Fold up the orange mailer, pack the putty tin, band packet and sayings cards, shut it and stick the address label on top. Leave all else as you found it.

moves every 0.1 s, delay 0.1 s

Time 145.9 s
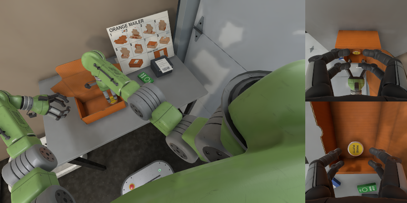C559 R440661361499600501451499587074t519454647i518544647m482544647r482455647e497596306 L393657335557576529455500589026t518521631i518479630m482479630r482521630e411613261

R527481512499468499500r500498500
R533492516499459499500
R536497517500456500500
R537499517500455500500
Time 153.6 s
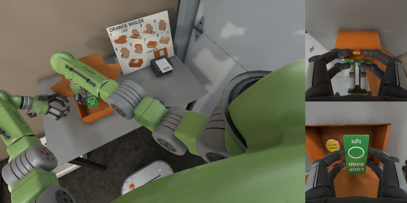C559 R418662350501600500412500453050t518468646i518533646m482532646r482467646e482595306 L393656335557576529454500589026t518521631i518479630m482479630r482521630e411613261

R502536501
R503533500
R502528499
R502522499501501501500
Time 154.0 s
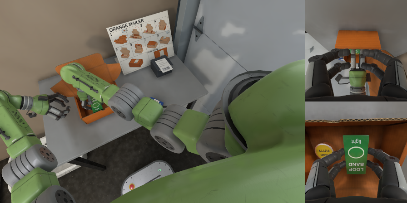C560 R418675350501600500412500453050t518468646i518533646m482532646r482467646e481598306 L393657334557577529454500589026t518521631i518479630m482479630r482521630e411613261

R502514499
R502507499
hold
hold
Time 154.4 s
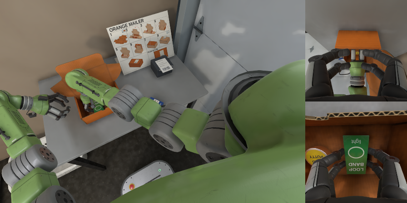C560 R419682350500600500411500454050t518468646i518533646m482532646r482467646e480600307 L393656334557576529454500589026t518521631i518479630m482479630r482521630e412613261

hold
R502500500t500507499i500490498m500490498r500510498
Rt500499500i500499500m500499500r500501500
Ri500501500m500501500r500499500
R502497499t500499500i500501500m500501500r500499500
R502489499t500499500i500502500m500502500r500498500
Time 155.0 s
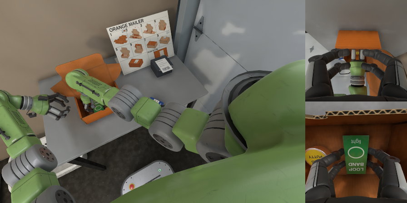C559 R418682350500600500411500454053t518465646i518535646m482534646r482465646e480600307 L393656335557576529454500589026t518521631i518479630m482479630r482521630e411613261

R502477499t500498500i500502500m500502500r500498500
R502463499t500491500i500509500m500509500r500492500
R503454499t500488500i500512500m500512500r500488500e502488499
R507450499499499500500i500510500r500490500e504487499 Le499499501
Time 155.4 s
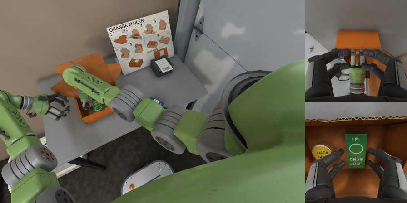C560 R419674350500600501411500454060t518462647i518538646m482537646r482462646e482599305 L393657334557576529455500589026t518521631i518479630m482479630r482521630e412613261

R515453500499497499500i500505500
R536470502499493499500
R556488502499490499500
R568499502499488499500
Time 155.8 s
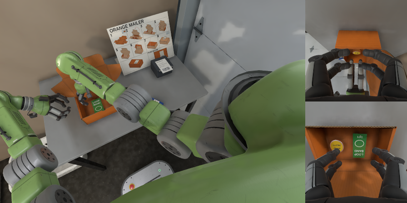C559 R425658351499600501414500450079t518453646i518547646m482547646r482452647e488597304 L393658335558576529455500589026t518521631i518479630m482479630r482521630e412614261

R570500503500487499500
R570501503500486499500
R568502503499487499500
R568502504499487499500
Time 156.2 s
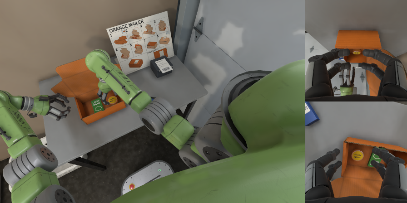C559 R456657352499600501426500433079t518453646i518547646m482547646r482452646e511608295 L393657335558576529455500589026t518521631i518479630m482479630r482521630e411614261

R569502504499487498500
R569502504499487498500
R569502503499487499500e528512486
R568502503500487499500
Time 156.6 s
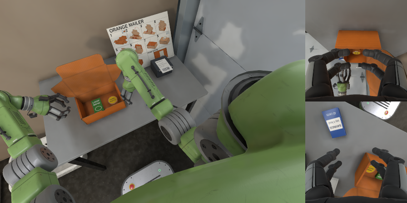C559 R483658353499600500439500421079t518453646i518547646m482547646r482452646e526612288 L393657335558576529455500589026t518521631i518479630m482479630r482521630e411614261

R563502502500488499500
R541501501500492499500
R519501500
hold
